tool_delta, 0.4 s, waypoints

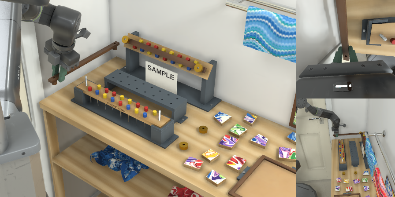R -286 857 1359, -23 96 18, 75 29 -59, 19. Camera 944, 0 57 82, 100 -1 0

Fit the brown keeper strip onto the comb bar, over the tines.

R432484369492502544481
